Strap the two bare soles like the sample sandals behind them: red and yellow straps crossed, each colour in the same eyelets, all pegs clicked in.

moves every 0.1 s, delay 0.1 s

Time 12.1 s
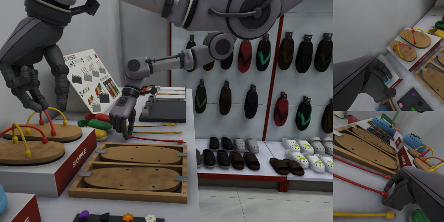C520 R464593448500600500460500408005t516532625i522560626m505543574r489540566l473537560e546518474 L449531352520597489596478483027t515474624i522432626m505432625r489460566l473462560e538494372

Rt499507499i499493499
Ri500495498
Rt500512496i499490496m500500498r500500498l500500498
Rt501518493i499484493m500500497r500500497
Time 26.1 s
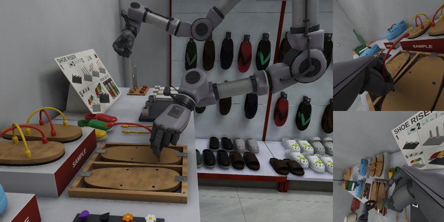C520 R459522499542520411425562479011t515528624i522565626m505544574r489540566l473538559e538505532 L494583402475597492546519587000t516460624i521449623m505441626r488457556l472460551e598526423

L500505500
L500505499
L500505500
L501505500
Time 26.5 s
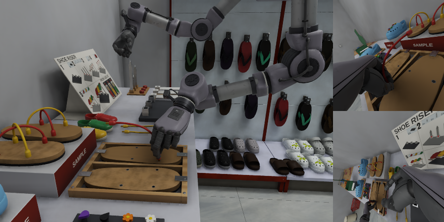C520 R459522499542520411425562479011t515528624i522565626m505544574r489540566l473538559e538505532 L494585402475596491545520587000t516460623i521449623m505441626r488457556l472460551e597526424

Lt502480492i500506498m500514494
L502504500t502478490i499507497m500515493
Lt503475488i499509496m500516492
hold
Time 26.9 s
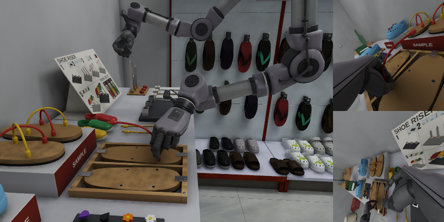C520 R459522499542520411425562479011t515528624i522565626m505544574r489540566l473538559e538505532 L494585402475596491545520587000t516460623i521449623m505441626r488457556l472460551e597526424

hold
L501503500t502476489
hold
Lt503473486i499511495m500518491
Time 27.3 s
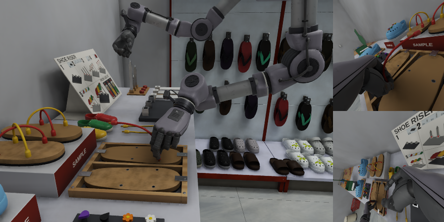C520 R459522499542520411425562479011t515528624i522565626m505544574r489540566l473538559e538505532 L494585402475596491545520587000t516459623i521449623m505441626r488457556l472460551e597526424

L502504501t503471485m500519490
L502506501
L503508501
L503509501
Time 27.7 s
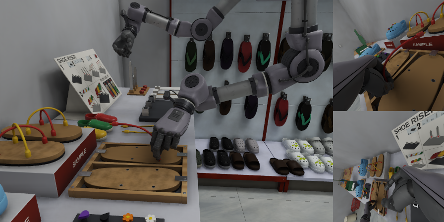C520 R459522499542520411425562479011t515528624i522565626m505544574r489540566l473538559e538505532 L494586402475596491545520587000t516459623i521451623m505441626r488457556l472460551e597526424

L505511501501500499500
L505513501
L506514501
L506514500501500498500
